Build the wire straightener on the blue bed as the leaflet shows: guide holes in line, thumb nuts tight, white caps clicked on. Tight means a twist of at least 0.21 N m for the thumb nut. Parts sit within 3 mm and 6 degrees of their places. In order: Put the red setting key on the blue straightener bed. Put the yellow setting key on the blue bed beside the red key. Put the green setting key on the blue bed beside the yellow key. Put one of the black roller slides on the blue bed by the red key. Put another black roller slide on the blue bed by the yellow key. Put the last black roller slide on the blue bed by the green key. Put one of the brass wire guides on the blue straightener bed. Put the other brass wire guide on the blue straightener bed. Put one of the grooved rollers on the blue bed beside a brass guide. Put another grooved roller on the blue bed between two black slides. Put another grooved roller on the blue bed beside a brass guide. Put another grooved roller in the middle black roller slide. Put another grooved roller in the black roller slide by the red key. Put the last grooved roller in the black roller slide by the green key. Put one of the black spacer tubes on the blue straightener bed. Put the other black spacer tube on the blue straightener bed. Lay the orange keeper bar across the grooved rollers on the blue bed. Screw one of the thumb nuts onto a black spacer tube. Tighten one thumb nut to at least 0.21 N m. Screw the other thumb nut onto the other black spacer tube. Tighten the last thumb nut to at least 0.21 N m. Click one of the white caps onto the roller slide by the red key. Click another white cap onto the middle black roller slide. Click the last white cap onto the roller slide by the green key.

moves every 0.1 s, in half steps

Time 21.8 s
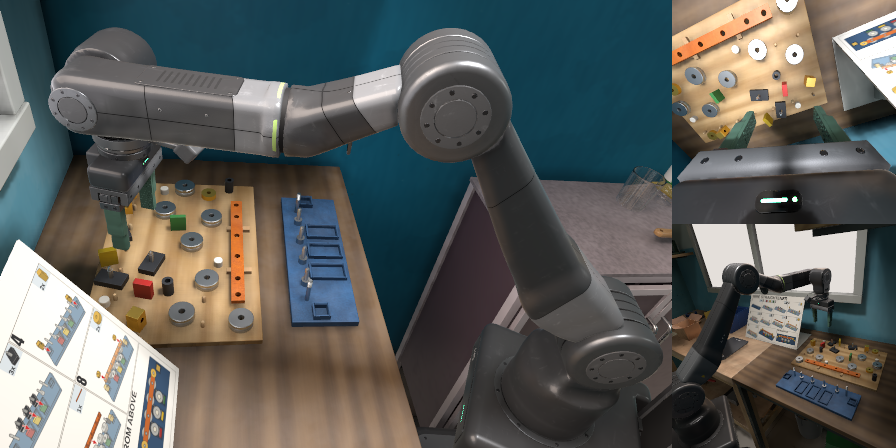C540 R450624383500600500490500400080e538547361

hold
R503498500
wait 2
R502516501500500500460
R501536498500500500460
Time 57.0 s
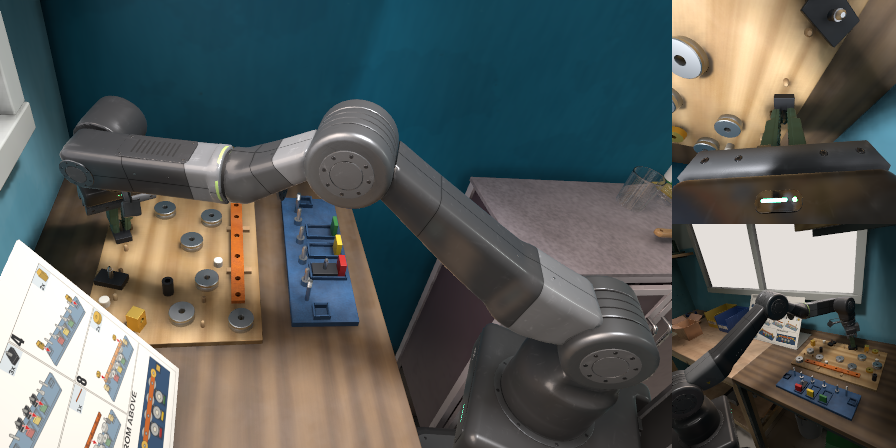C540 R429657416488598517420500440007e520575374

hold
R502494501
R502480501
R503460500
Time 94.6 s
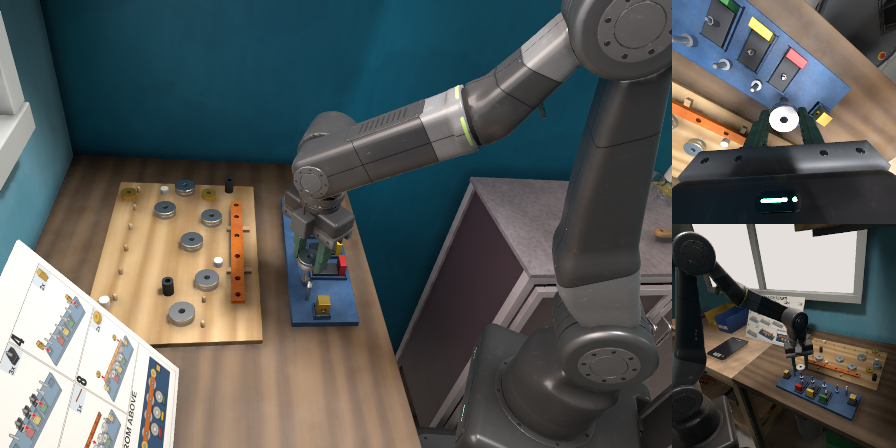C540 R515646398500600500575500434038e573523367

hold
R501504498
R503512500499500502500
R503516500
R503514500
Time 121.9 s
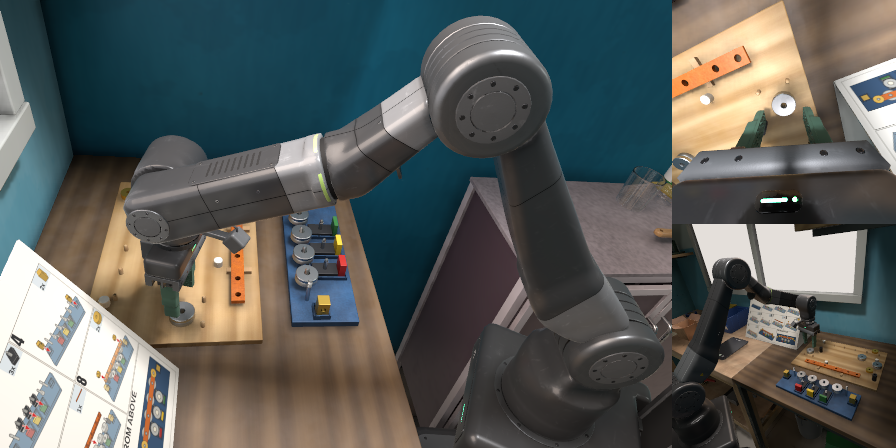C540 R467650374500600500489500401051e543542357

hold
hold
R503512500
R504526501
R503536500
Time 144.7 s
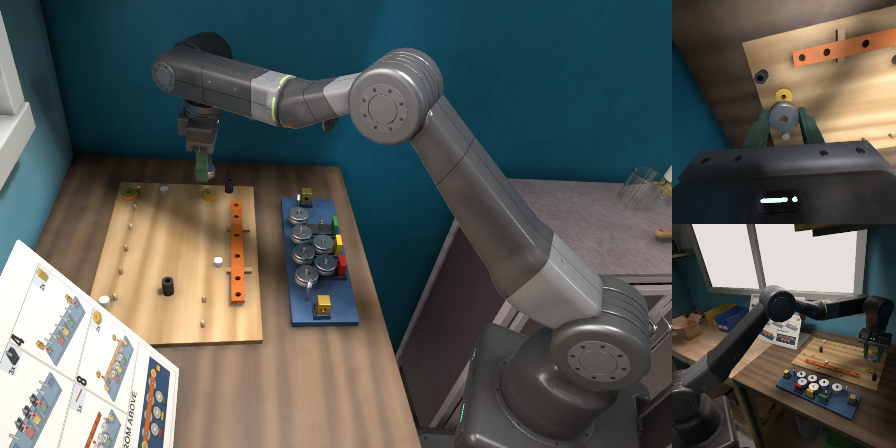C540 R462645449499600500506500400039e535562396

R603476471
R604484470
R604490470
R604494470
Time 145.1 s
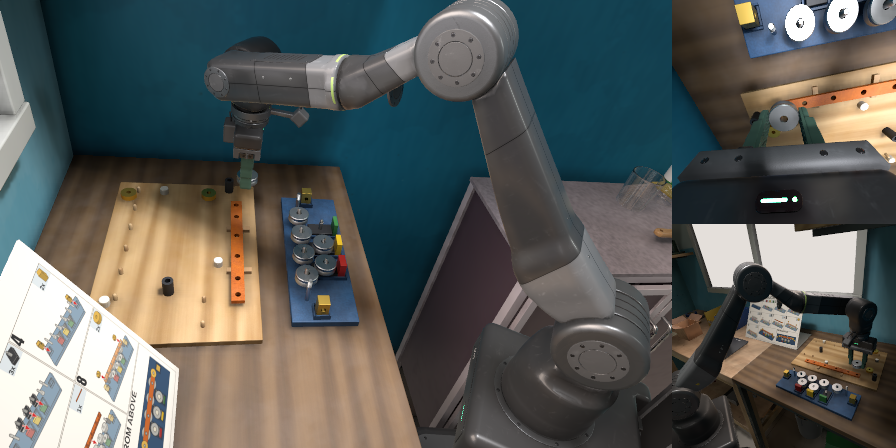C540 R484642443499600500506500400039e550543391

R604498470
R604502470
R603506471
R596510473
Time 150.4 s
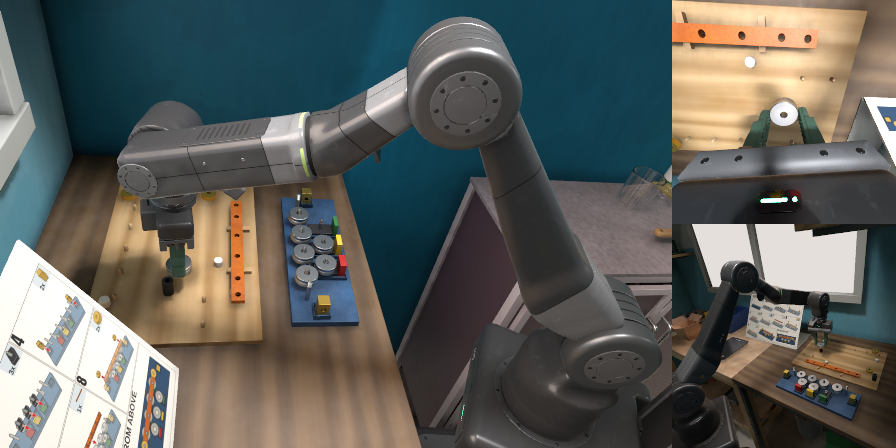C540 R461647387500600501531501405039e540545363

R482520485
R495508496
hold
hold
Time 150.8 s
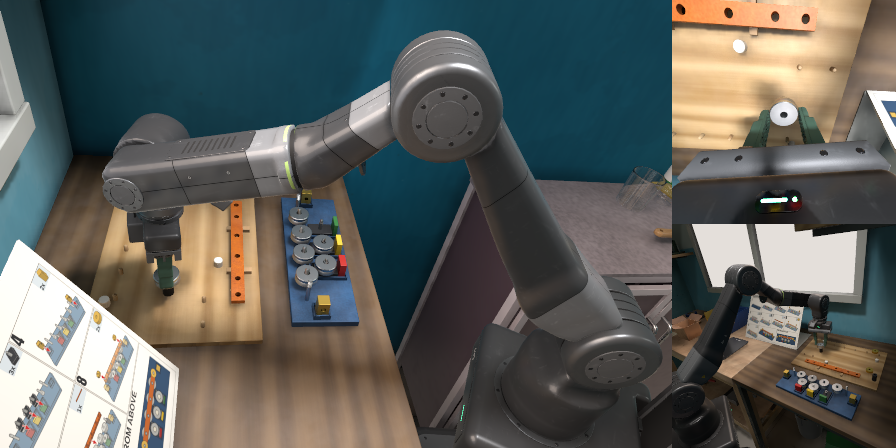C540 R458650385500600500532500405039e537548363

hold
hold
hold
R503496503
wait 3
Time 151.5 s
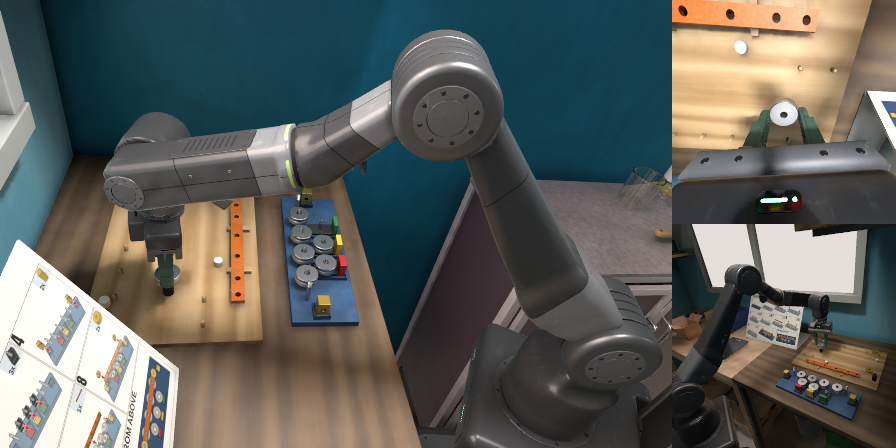C540 R458650385500600500532500405039e537548363

R504480501
R509462505
R530452523500502503500
R555456544500504503500
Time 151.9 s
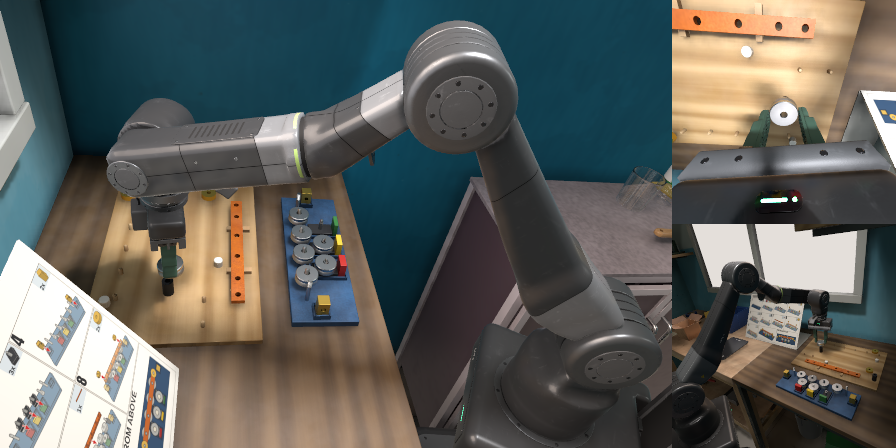C540 R461644387499600500531500405039e541544364

R573462556499506502500
R581474563499508502500
R584484565497508503500
R585490564500506503500
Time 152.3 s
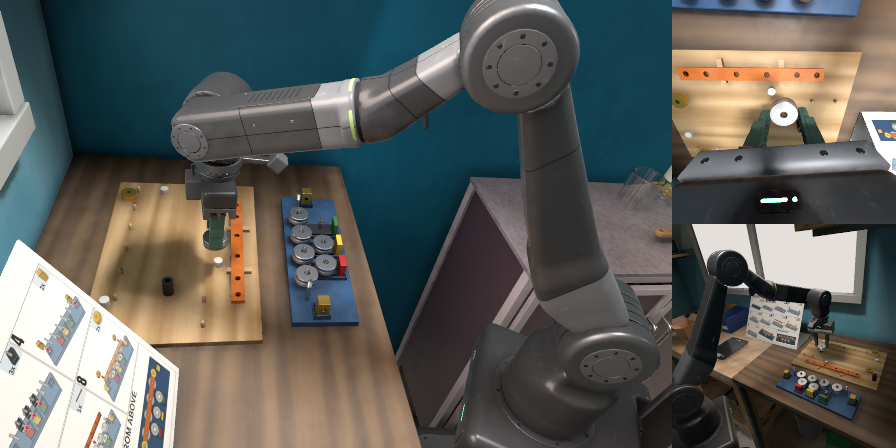C540 R477639400497600499526500403039e553534369

R585494564500506503500
R584496565500506503500
R584500565499508502500
R585502564499508502500
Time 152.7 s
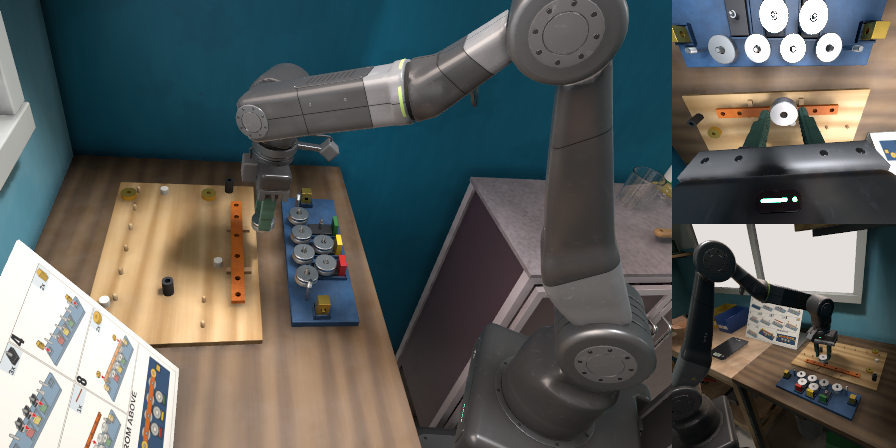C540 R495638414495600498522500402039e564528375

R584506565500506503500
R582508564500506503500
R579512559500506503500
R570514551500506503500
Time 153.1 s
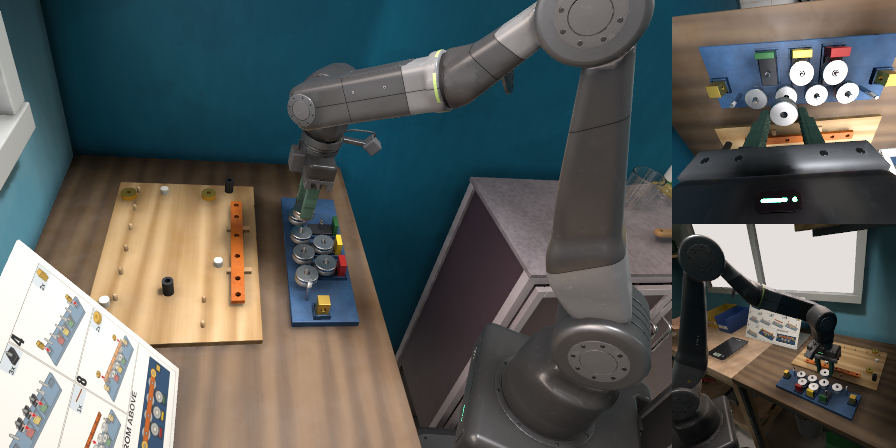C540 R512641427492600498517500401039e572525380

R552516538
R532516524500502500500
R515510510
hold
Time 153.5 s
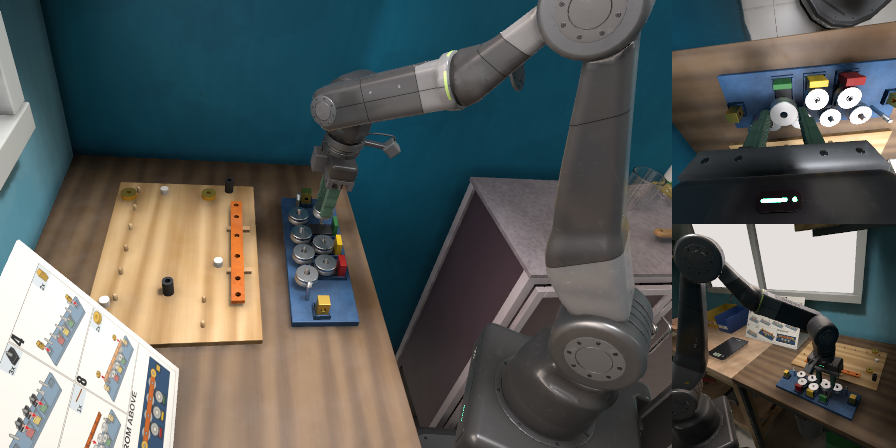C540 R520644433491600498515499401039e574525383

hold
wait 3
R501498496
hold
hold
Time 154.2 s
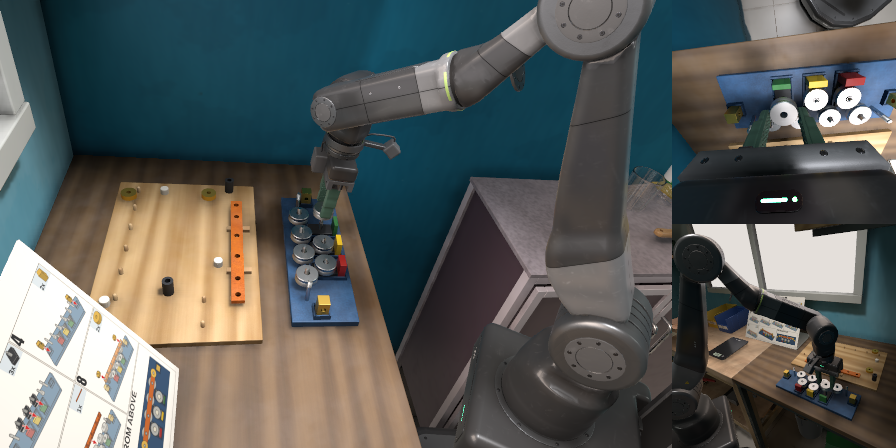C540 R519644433491600498515499401039e574525383

hold
R501504498
R501512498
R501514498
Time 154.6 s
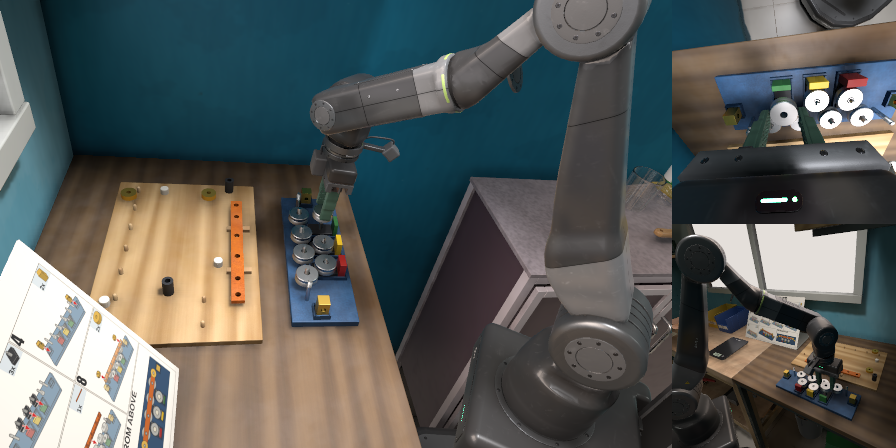C540 R519646432491600498515499401039e573526384

R503512500
R503512500
R501512498
R501510498
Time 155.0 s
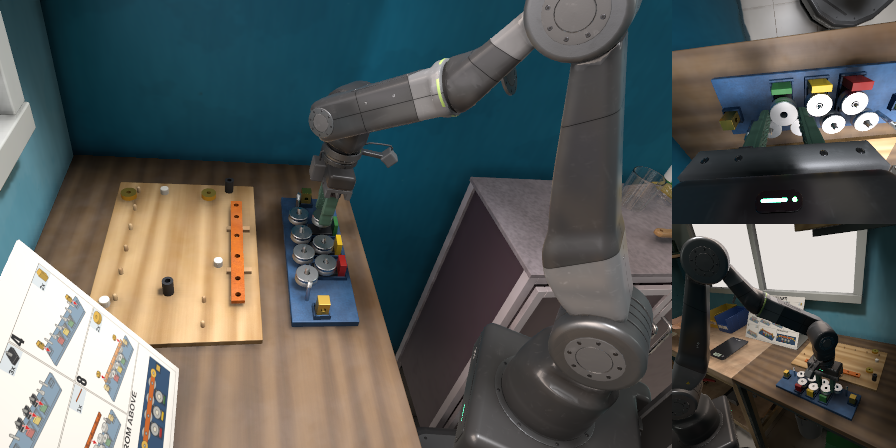C540 R519649433491600498515499401039e572527385

R501508498
R501504498
hold
hold
R501506498
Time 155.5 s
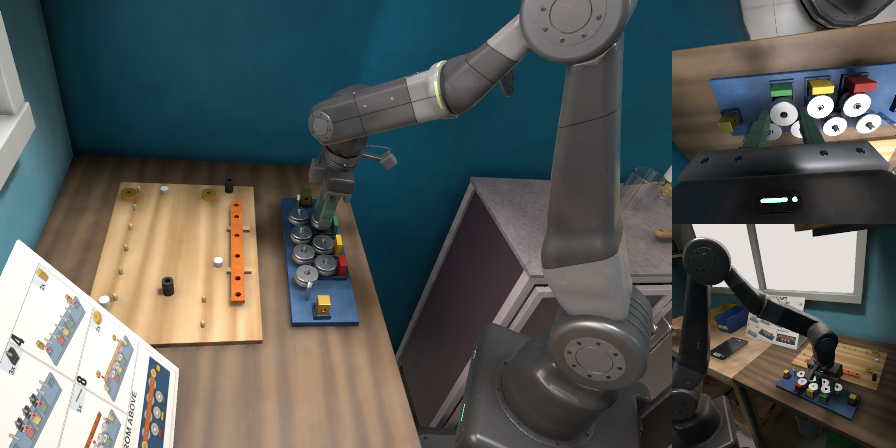C540 R519650433491600498515499401039e571527385

R501514498
R501516498
R501512498
R501506498
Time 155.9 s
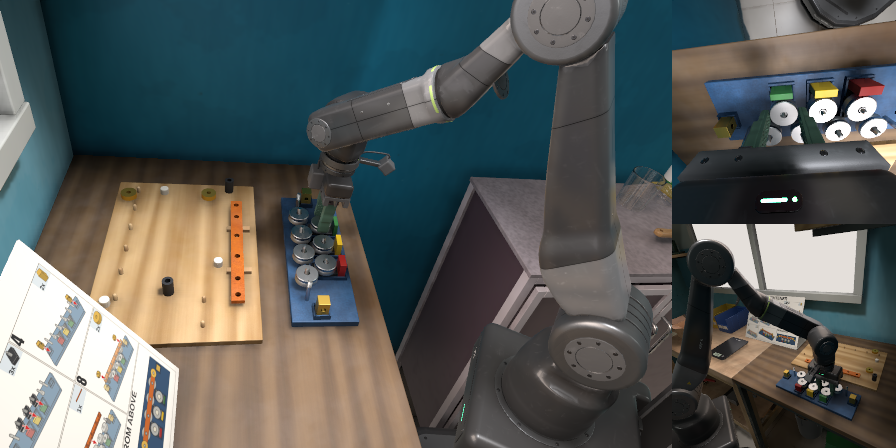C540 R519653433491600498515499401039e569529386

hold
hold
R501500498500500500510
R501500498500500500506
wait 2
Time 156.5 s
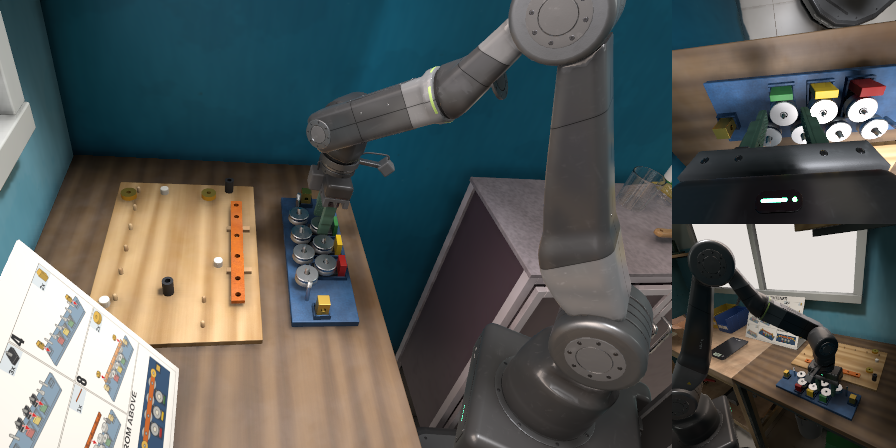C540 R519654433492600498515499401049e569529387

hold
hold
R503488500
R503468500
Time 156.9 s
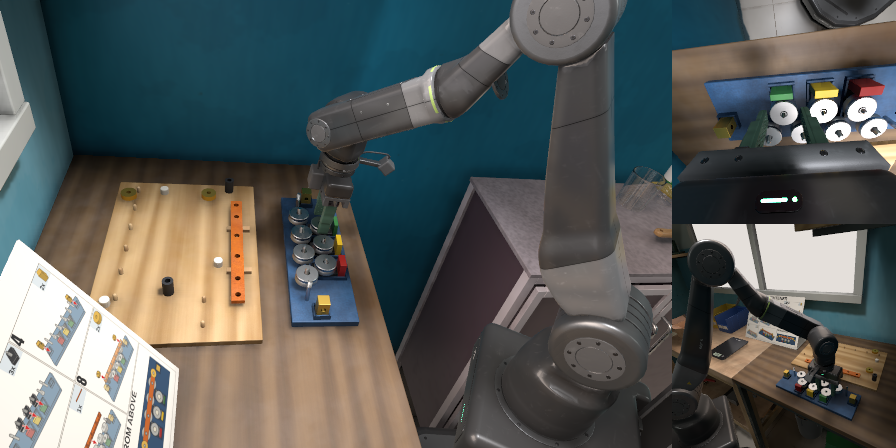C540 R519653433492600498515499401045e569529386

R489454488
R465448468500496500500
R440456450501492498500
R425470440501490496500
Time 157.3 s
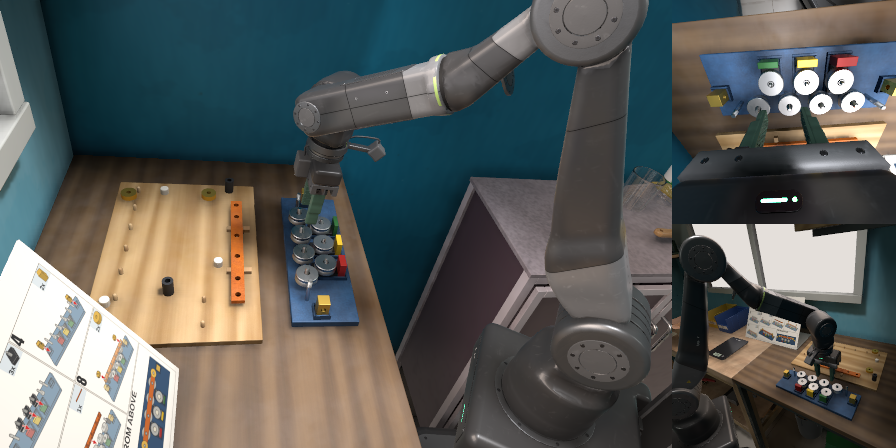C540 R510643425492600498519500402045e571526381

R419484435501490496484
R418492433500490497500
R419496432501490498500
R417500430501488498500
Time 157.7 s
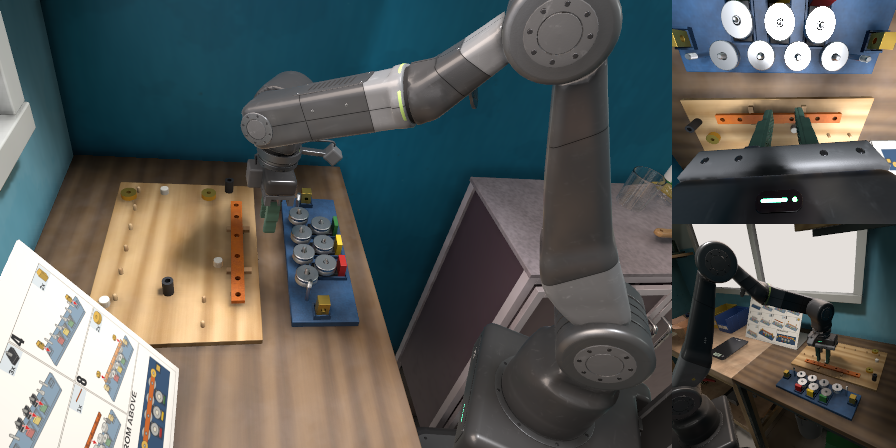C540 R492641411495600499526500403029e562529375

R416502432500488497500
R418504433500490497500
R418508433501490498500
R419512432501490498500
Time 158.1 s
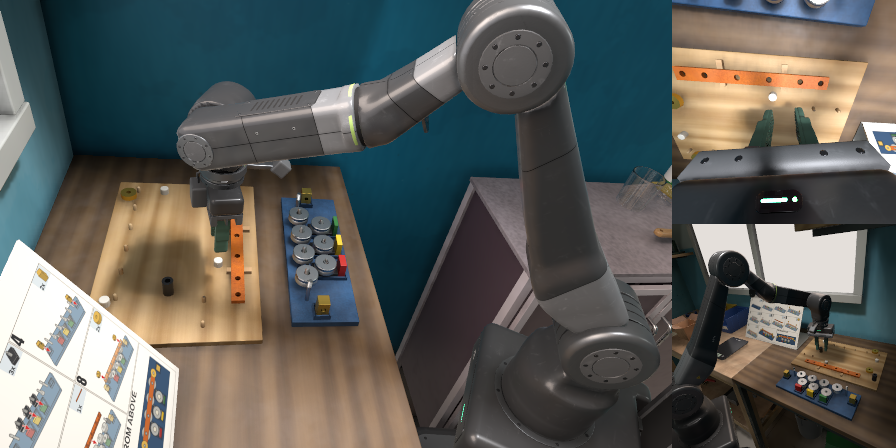C540 R474643397498600499534500406029e551536369

R422518437501490498500
R428524442501490498500
R442526454501492498500
R463526469
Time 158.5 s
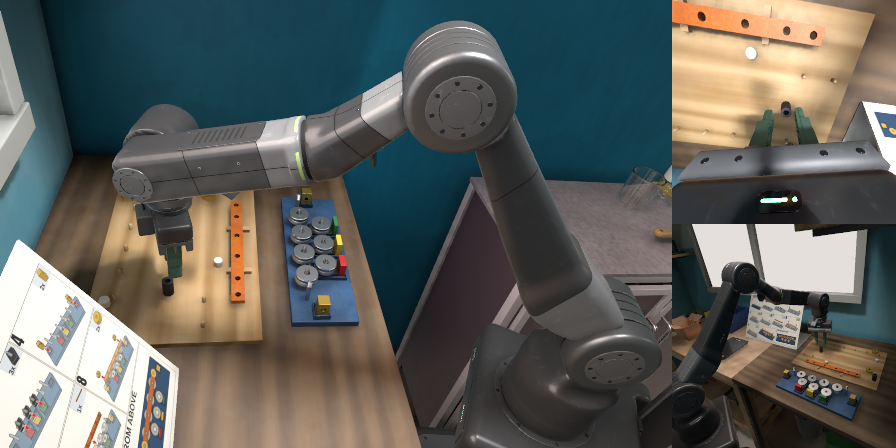C540 R460648386500600501540501408029e540545363

R483520486500498500500
hold
R500500500499500502500
hold
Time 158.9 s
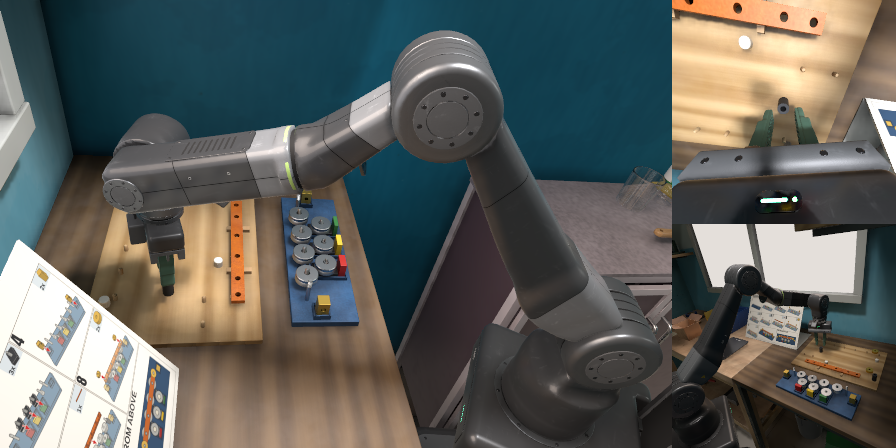C540 R458650385500600500540500408029e537548363

hold
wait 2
R503498503
hold
R503498503
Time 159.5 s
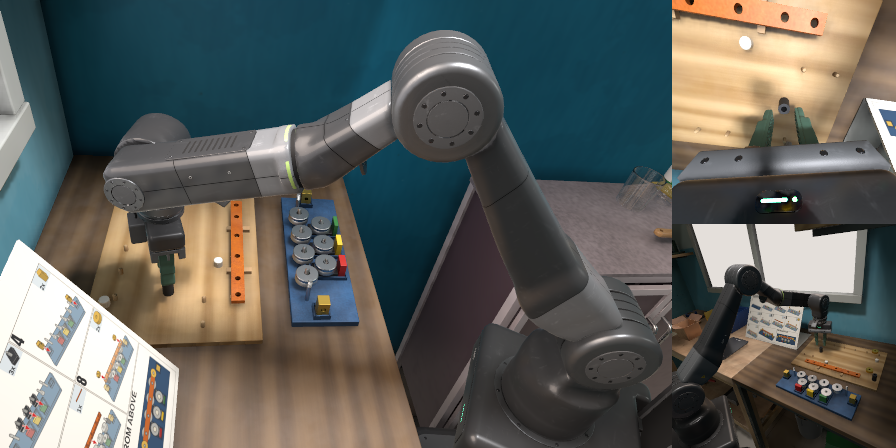C540 R458650385500600500540500408029e537548363

hold
hold
R503508500
R503518500
R503526500
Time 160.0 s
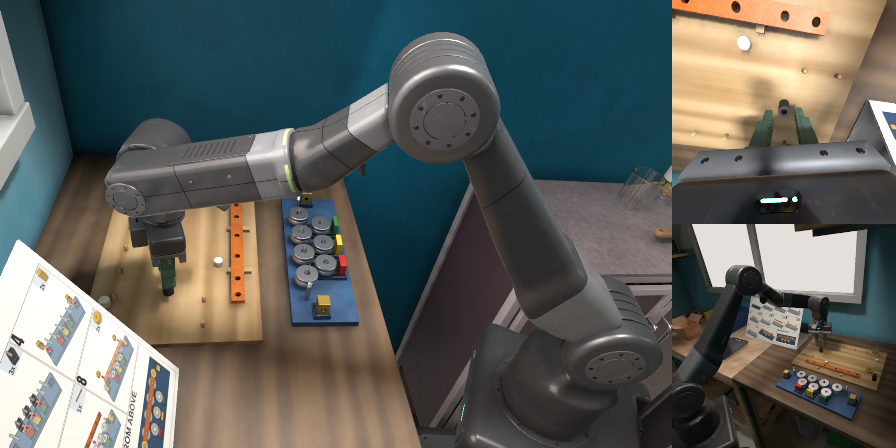C540 R458653385500600500540500408029e537549363

R503528500
R503526500
R500520500
hold
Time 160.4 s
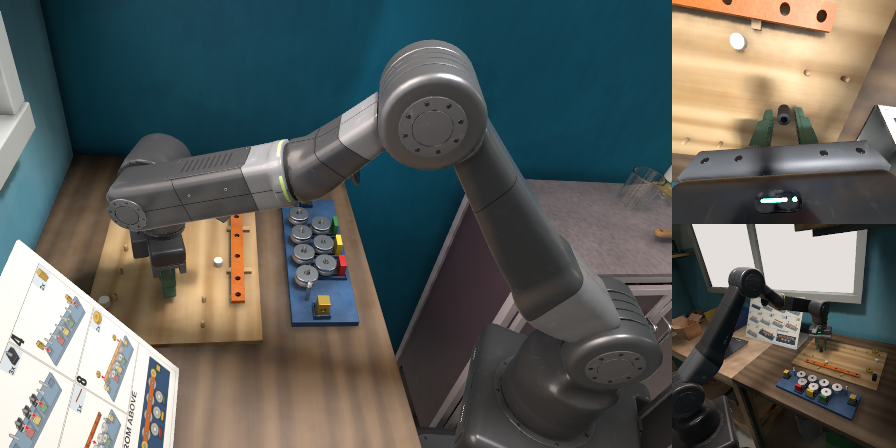C540 R458658385500600500540500408029e535551363

hold
R503498500500500500471
hold
hold
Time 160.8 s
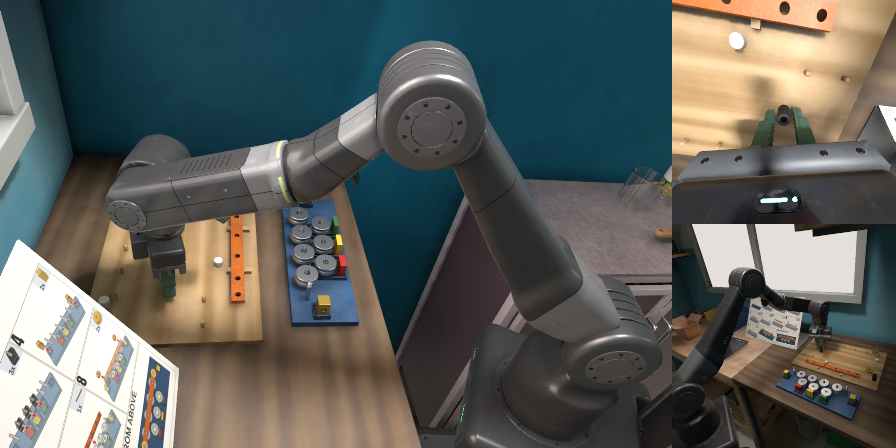C540 R458658385500600500540500408017e534551363

hold
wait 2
R502494501
R503478503
R504458501500496500500
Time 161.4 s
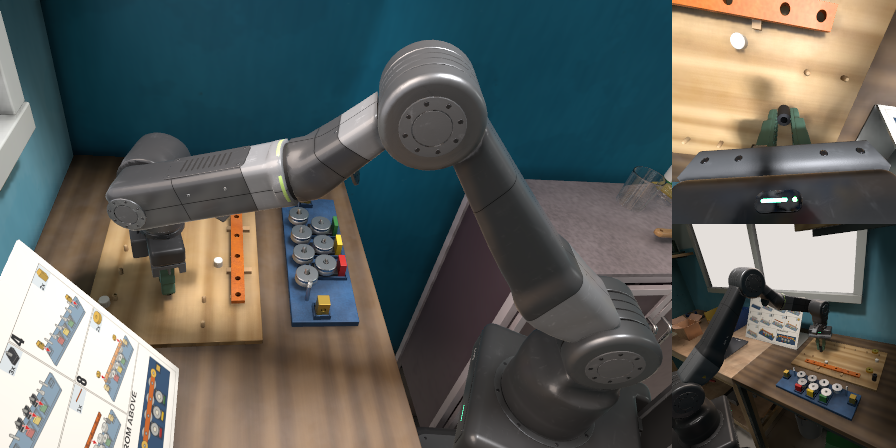C540 R458657385500600500540500408017e535550363

R516442500500484500500
R528438500500472500500
R544444503500466500500
R556454505500464500500
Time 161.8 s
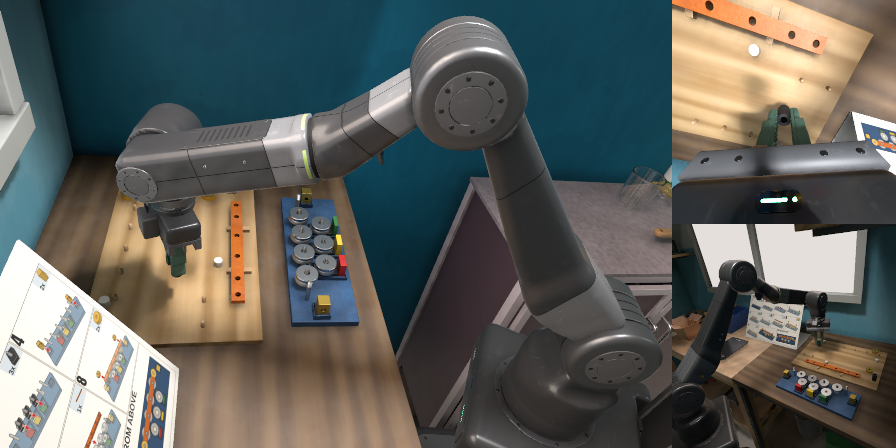C540 R463645385500600500555500417017e542543363

R566466506500462500500
R571472505500462500500
R573478506500462500500
R571484505500462500500
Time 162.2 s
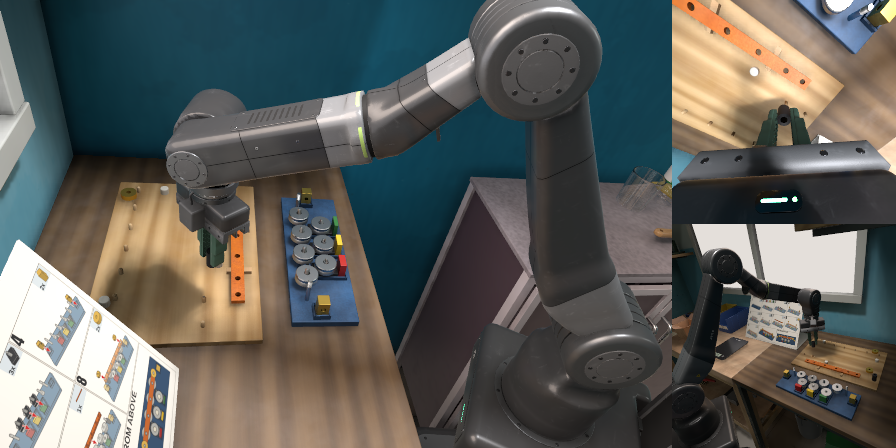C540 R478639387499600500576501435017e554533363

R574490505500462497500
R574492505501464498500
R576494506500464500500
R576498506500462500500
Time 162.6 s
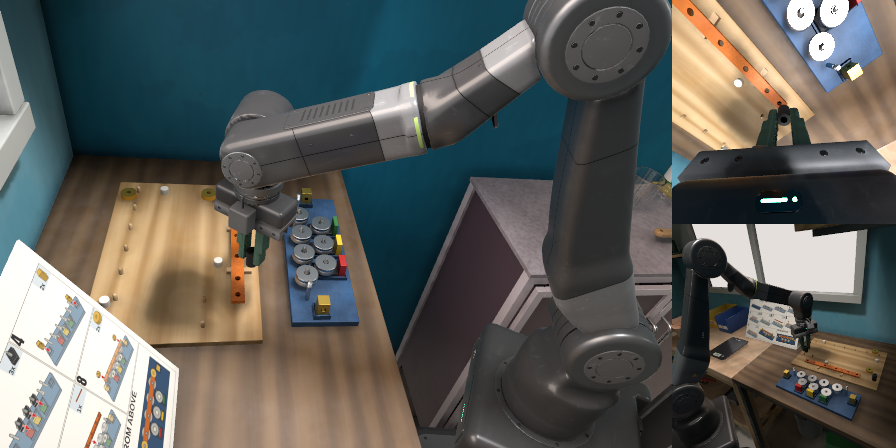C540 R493637388500600500591500459017e566526363

R576502506500462500500
R573504504500462500500
R570508504500464500500
R564510504501468498500
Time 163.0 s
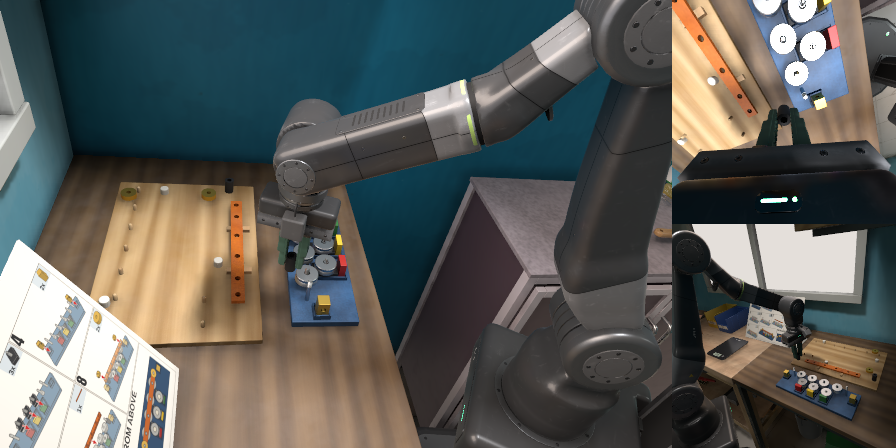C540 R508639388499600500599501485017e576521362

R550514503501478498500
R533516501500486500500
R517510501
hold
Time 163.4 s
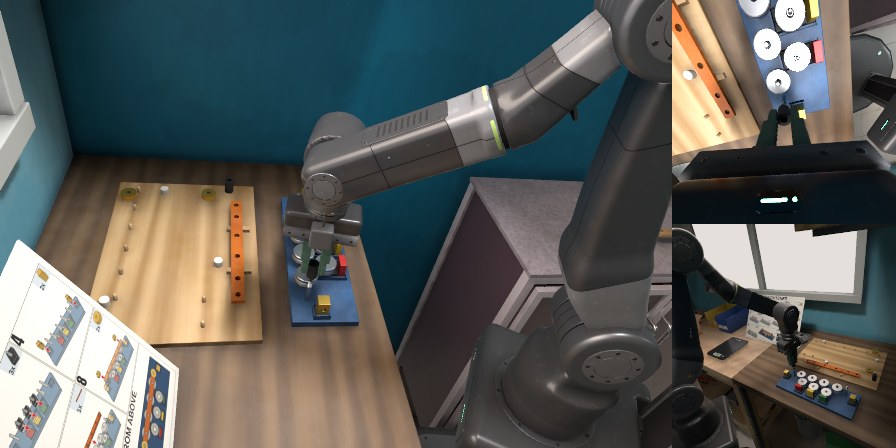C540 R516642389500600500600500497017e579520363

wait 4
R501500498
hold
hold
R500500500
hold
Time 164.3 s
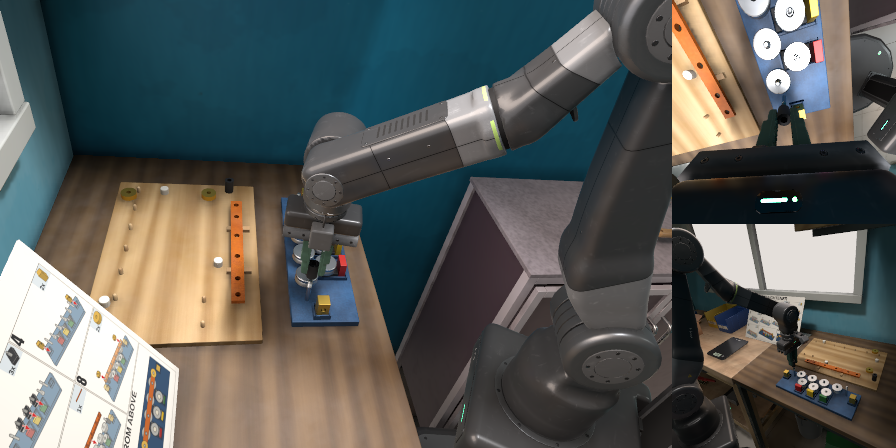C540 R516642389500600500600500497017e578520363

hold
R503506500
R503512500500498500500
R501514498
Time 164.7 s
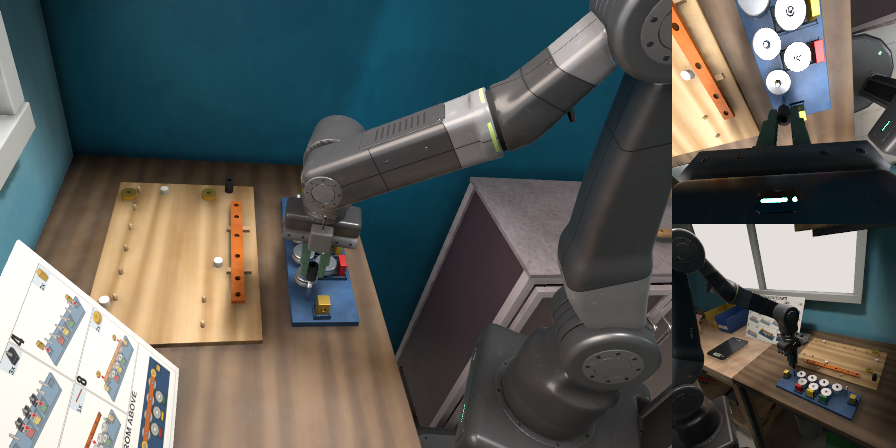C540 R516643389500600500600500498017e577520363

R501512498
hold
hold
hold
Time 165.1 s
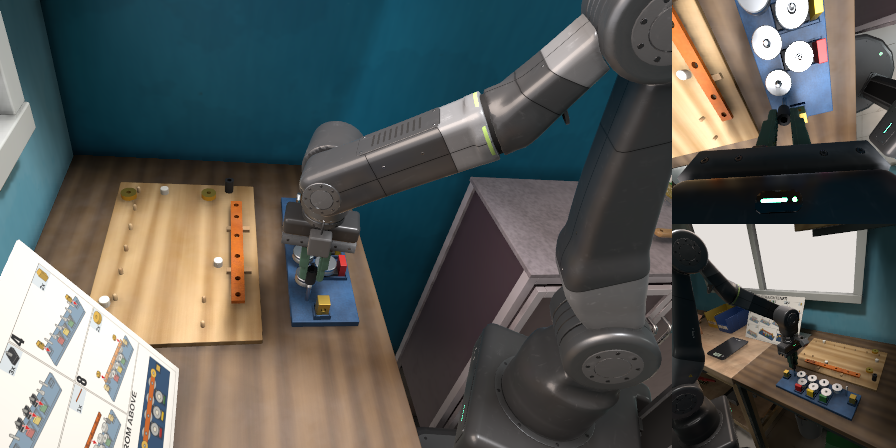C540 R516645389500600500600500498017e576521363

R503514500
R502528501
R500538500
R501542498
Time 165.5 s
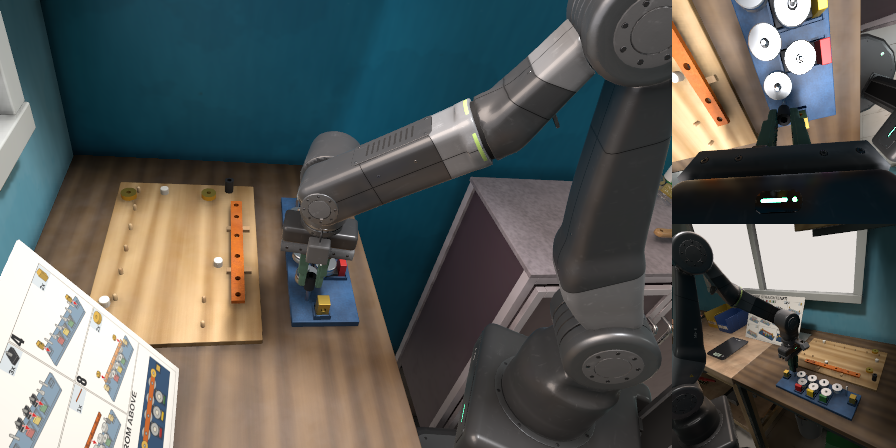C540 R516649389500600500600500498017e572523363

R501538498
R502528501
R503514500
R503504500
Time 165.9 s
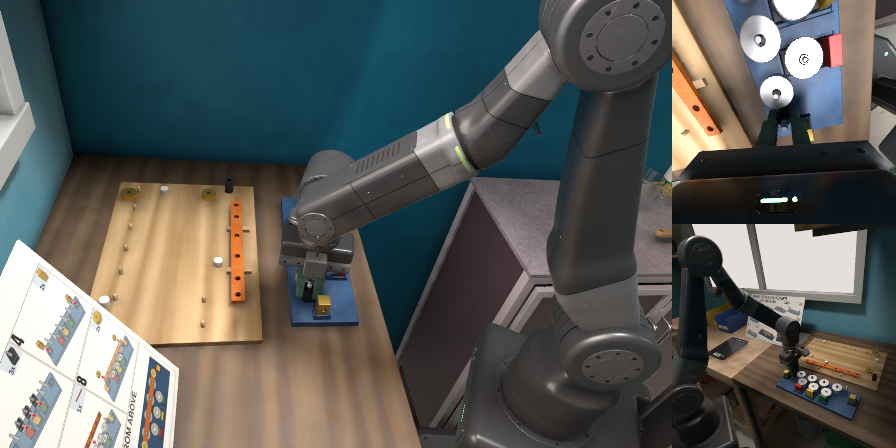C540 R516657389500600500600500498017e567525364

hold
hold
R500500500500500500510
hold
hold
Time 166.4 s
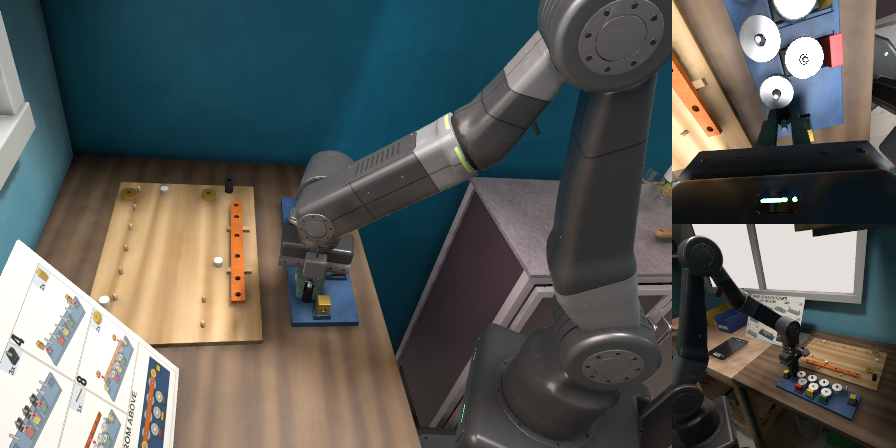C540 R516657389500600500600500498017e567525364

hold
hold
R503498500
R503496500
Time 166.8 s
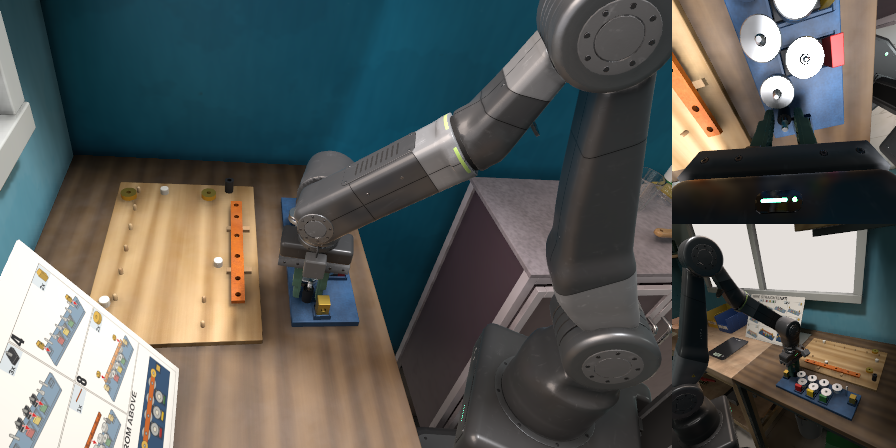C540 R516657389500600500600500498027e567525364

R503480500
R502462501
R500444503
R495438509500502500500
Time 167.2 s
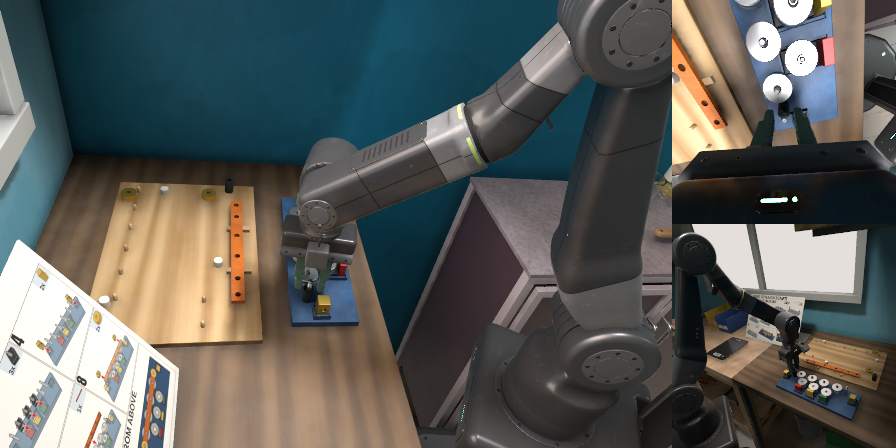C540 R516650389500600500600500498027e573523364

R476446538500508500500
R455462569500514500500
R442478587498516499500
R440488590500516500503
